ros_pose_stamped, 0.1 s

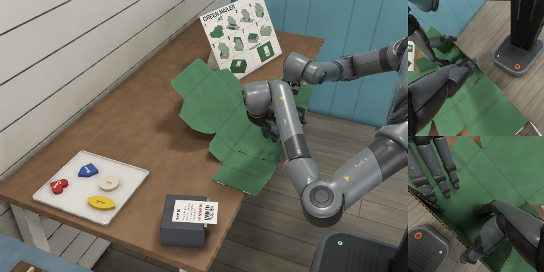R 424 -45 827, -48 -5 -88, 87 8 -48, 96, tips 17 -9 122, 29 106 123, 6 108 124, -18 107 121. L 457 168 851, 9 32 -94, 24 91 34, 30, tips 58 -103 74, 34 -147 88, 6 -153 101, -22 -144 97. Base. Camera 220 1181 1682, 31 -74 -60, -92 -39 1
right_pose: {position: {x: 0.4239, y: -0.0449, z: 0.8268}, orientation: {x: -0.652, y: -0.716, z: 0.185, w: 0.168}}
right_gripper: {position: 0.0960}
right_thumb: {thumb_x: 0.0174, thumb_y: -0.0092, thumb_z: 0.1220}
right_index: {index_x: 0.0290, index_y: 0.1058, index_z: 0.1233}
right_middle: {middle_x: 0.0056, middle_y: 0.1079, middle_z: 0.1240}
right_ring: {ring_x: -0.0180, ring_y: 0.1071, ring_z: 0.1213}
left_pose: {position: {x: 0.4574, y: 0.1680, z: 0.8508}, orientation: {x: 0.127, y: 0.977, z: 0.168, w: 0.024}}
left_gripper: {position: 0.0304}
left_thumb: {thumb_x: 0.0577, thumb_y: -0.1030, thumb_z: 0.0737}
left_index: {index_x: 0.0340, index_y: -0.1470, index_z: 0.0884}
left_middle: {middle_x: 0.0056, middle_y: -0.1529, middle_z: 0.1015}
left_ring: {ring_x: -0.0219, ring_y: -0.1445, ring_z: 0.0972}
base: {forward: 0.0000, left: 0.0000, turn_left: 0.000}

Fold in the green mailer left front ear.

right_pose: {position: {x: 0.4228, y: -0.0455, z: 0.8200}, orientation: {x: -0.648, y: -0.715, z: 0.194, w: 0.178}}
right_thumb: {thumb_x: 0.0175, thumb_y: -0.0073, thumb_z: 0.1228}
right_index: {index_x: 0.0287, index_y: 0.1059, index_z: 0.1232}
right_middle: {middle_x: 0.0056, middle_y: 0.1179, middle_z: 0.1230}
right_ring: {ring_x: -0.0178, ring_y: 0.1071, ring_z: 0.1213}
left_pose: {position: {x: 0.4587, y: 0.1678, z: 0.8500}, orientation: {x: 0.128, y: 0.977, z: 0.168, w: 0.023}}
left_gripper: {position: 0.0306}
left_thumb: {thumb_x: 0.0578, thumb_y: -0.1030, thumb_z: 0.0737}
left_index: {index_x: 0.0339, index_y: -0.1473, index_z: 0.0861}
left_middle: {middle_x: 0.0056, middle_y: -0.1531, middle_z: 0.1012}
left_ring: {ring_x: -0.0219, ring_y: -0.1436, ring_z: 0.0968}
base: {forward: 0.0000, left: -0.0001, turn_left: 0.000}
